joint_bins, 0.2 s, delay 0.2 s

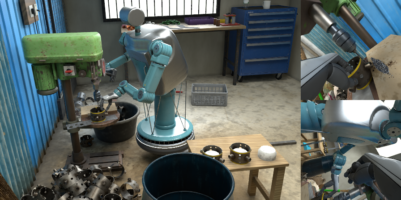R joints -30 40 25 118 -41 78 40, 313 -248 207, 49 71 -51, -29 68 67, 0, tips 15 53 120, 24 47 125, 5 38 120. L joints 48 1 -90 94 -35 -92 88, 467 -74 64, 37 1 -93, -93 1 -37, 11, tips 15 -32 124, 21 -56 126, 4 -60 125. Torso joints 46. Base. Camera 1139 1700 897, -47 -79 -38, -85 52 -4

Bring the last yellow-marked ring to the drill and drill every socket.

128 128 128 127 128 128 128 0 128 128 128 128 128 128 128 128 128 153 164 116 148 149 189 115 43 128 128 128 128 128 128 128 128 128 129 128 128 128
